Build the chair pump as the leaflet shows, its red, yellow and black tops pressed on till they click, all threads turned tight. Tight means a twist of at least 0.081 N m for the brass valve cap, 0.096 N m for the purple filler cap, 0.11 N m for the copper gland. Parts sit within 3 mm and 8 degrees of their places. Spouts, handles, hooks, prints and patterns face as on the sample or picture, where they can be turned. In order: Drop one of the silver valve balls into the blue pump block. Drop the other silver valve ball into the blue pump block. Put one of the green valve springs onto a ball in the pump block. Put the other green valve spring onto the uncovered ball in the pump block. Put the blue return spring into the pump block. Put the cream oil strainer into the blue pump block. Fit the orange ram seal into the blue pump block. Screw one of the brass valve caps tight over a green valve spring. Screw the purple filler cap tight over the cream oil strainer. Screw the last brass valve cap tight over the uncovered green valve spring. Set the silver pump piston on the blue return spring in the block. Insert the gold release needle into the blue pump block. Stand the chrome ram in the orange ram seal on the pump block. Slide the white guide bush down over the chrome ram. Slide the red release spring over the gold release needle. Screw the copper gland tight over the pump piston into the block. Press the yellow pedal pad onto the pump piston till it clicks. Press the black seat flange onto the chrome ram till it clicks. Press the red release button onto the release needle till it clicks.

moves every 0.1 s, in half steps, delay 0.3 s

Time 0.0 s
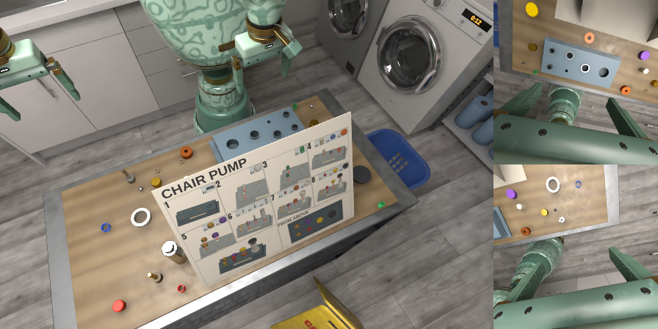C561 R394608346501600500410501457110e360527404 L506623374500600500410500457110e564573417

hold
R500500502
R497502506500496498500
R496508509503488494500e478522506
R495516515506480491500e466540506 L500498502
R496524520507472487500e460554507
R504532523507464483500e456570504
R517538526508454481500e458586496
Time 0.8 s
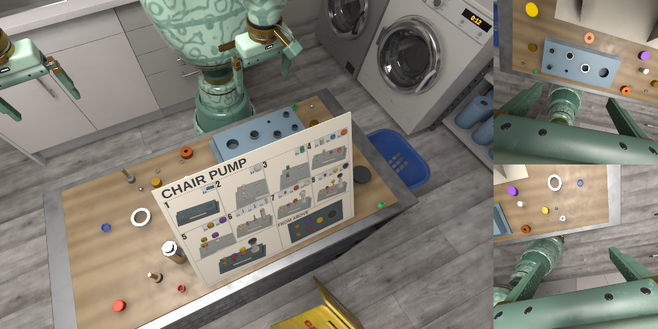C561 R393609347503600501412503453110e357529405 L507623374500600500410500457110e564573417

R532542524506442479500e466596485
R549544522505430476500e477606473
R564540518501420476500e491610460
R581534514496410477500e507610444
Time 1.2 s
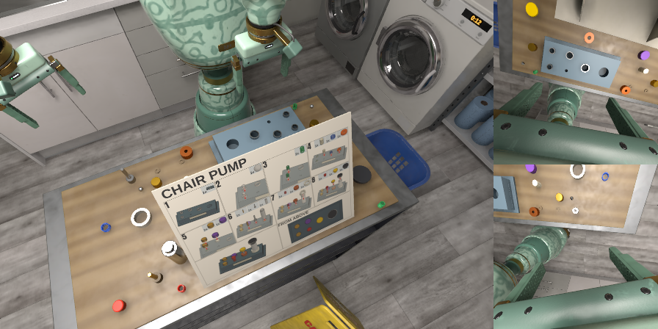C561 R395616352514599509429516431110e348544405 L506623374500600500410500457110e564573417

R592524508490402478500e531602433
R597512502485398481500e545582423
R600500499480398486500e560564420
R599486493473398491500e573536416
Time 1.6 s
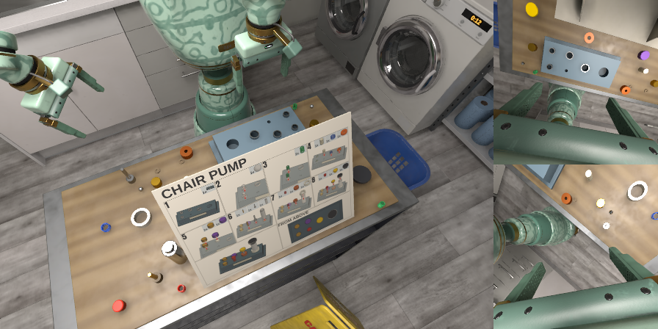C561 R408625356523595521486524404110e346568397 L506623374500600500410500457110e564573417

R591480493473404495500e578518423
R583472492472412499500e576504433
R571470489473422503500e574492443
R559470491477434506500e566486454
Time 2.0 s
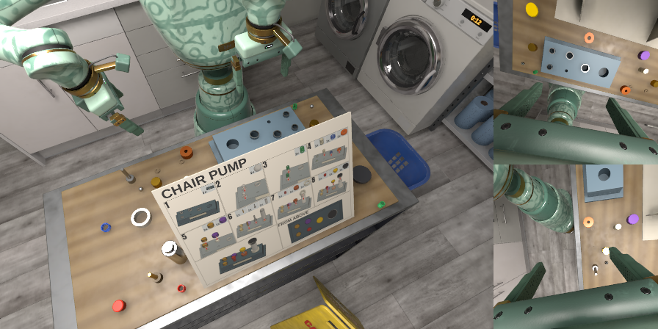C561 R430626355515596522562508422110e359583379 L506623374500600500410500457110e564573417

R546472493478448506500e553484465
R533478496485462505500e539486477
R519486498491478502500e523490488
R508494500
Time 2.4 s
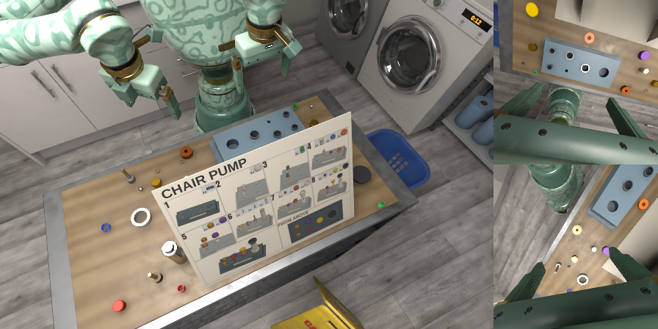C561 R446619353503600508596499472110e376582366 L506623374500600500410500457110e564573417

hold
hold
hold
R511486488
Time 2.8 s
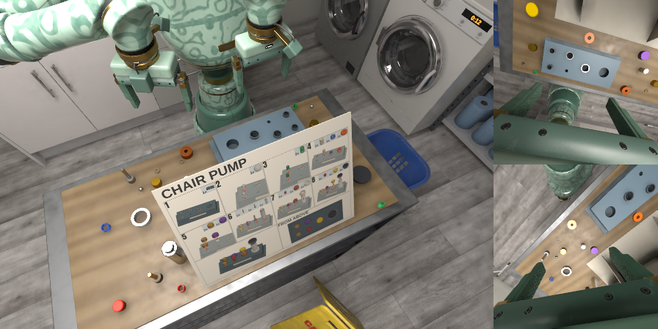C561 R451616352500600500600500491110e382579362 L506623374500600500410500457110e564573417

R524472472
R539458457498498502500
R549448444498494502500
R555442437496486501500
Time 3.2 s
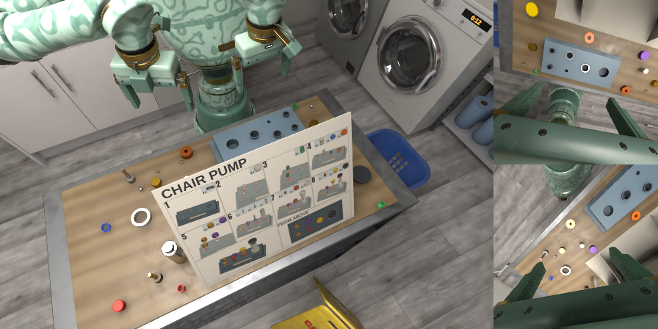C561 R453614350500600500600500491110e383579362 L506623374500600500410500457110e564573417

R556440433494480501500e572452483
R556440433491474502500e571448489
R553440435489472502500e577456492
R556440433490470500500e576456498
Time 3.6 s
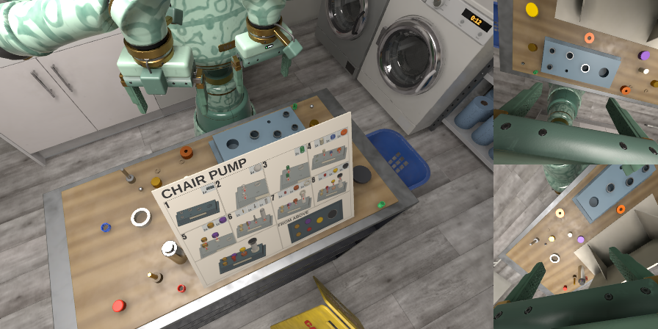C561 R464603337499600499600501499110e396572357 L506623374500600500410500457110e564573417

R556438431490468498500
R556438431490466498500
R558442434491468496500
R553458439493472497500
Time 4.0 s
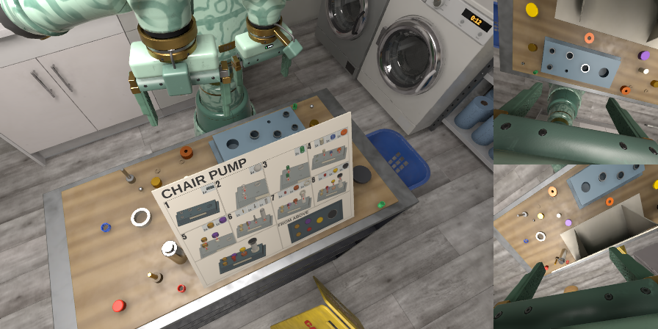C561 R476590322499600492598503520110e413561355 L507623374500600500410500457110e564573417

R547480448493474497500
R537520458493476497500
R529558467493476495500
R519584475493476495500
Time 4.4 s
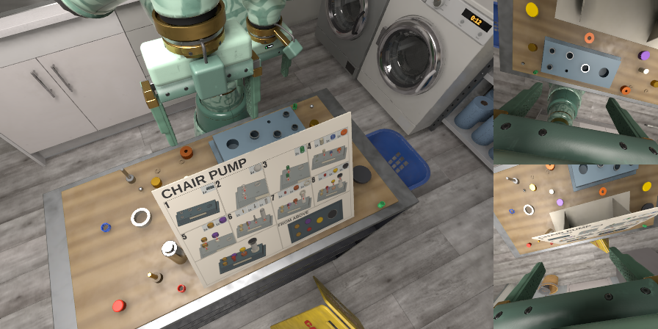C561 R488579308504599488591502542110e436555359 L507623374500600500410500457110e564573417

R511594484493476493500
R503576493495482493500
R500550498497490495500
R502526502
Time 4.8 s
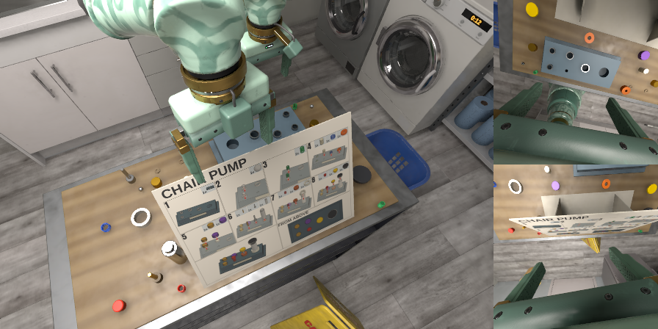C561 R494593302509598485581501558110e444561361 L507623374500600500410500457110e564573417

hold
hold
hold
hold
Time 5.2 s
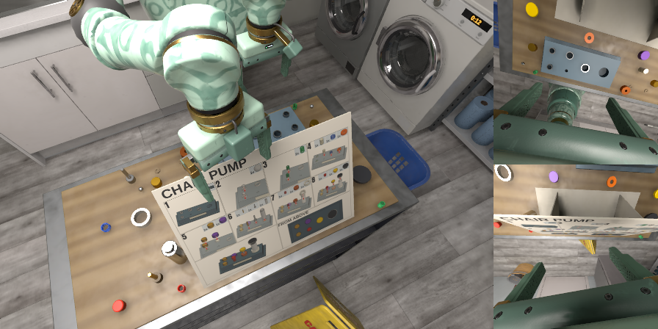C561 R495602301513598484577500564110e437571357 L506623374500600500410500457110e564573417

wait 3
R478498508502506500500 L518506514
R456498518504516499500 L542516526
R432500528505528497500 L564524539
R412502536507536495460 L580528550
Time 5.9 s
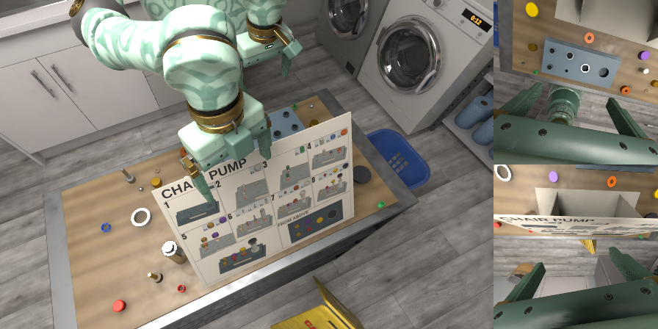C561 R494602301513598484578499563110e437571357 L507623374500600500410500457110e564573417

R399504540509544496460 L587532555e576532572
R398506542511550498460 L589534556e569534576
R400506542513554496460 L589534556e562530581
R399506540513556496500 L589534556
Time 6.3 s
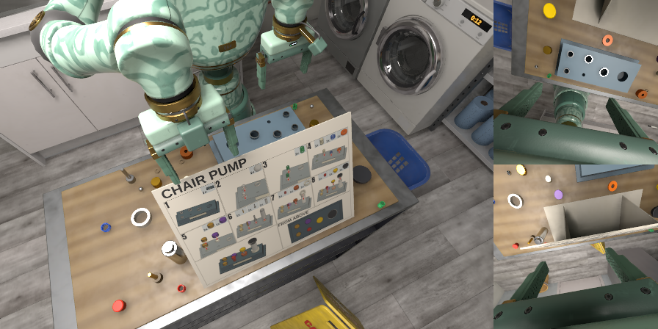C561 R475603308512598485592494539070e412576354 L525630385500600500410500457110e581579431

R397508539511558498500 L591534556
R398510542511560498500 L589532556
R400514542511562496500 L589532556
R403520538511564498500 L589534554
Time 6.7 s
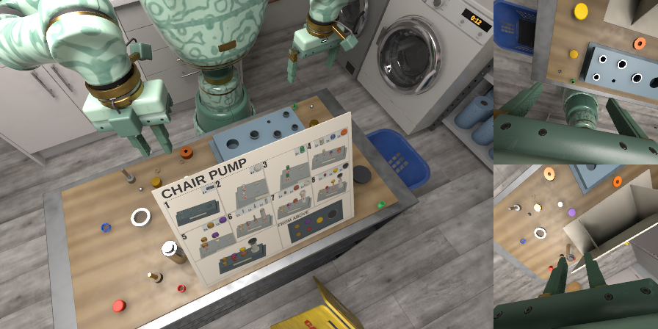C561 R455604316510599488600490503030e394575357 L542637396500600500410500457110e592583445

R414542534511564498500 L586534551500500500500
R430566527510564500500 L582530550
R447584520510564500500 L565524541
R460594517508562500500 L544516527
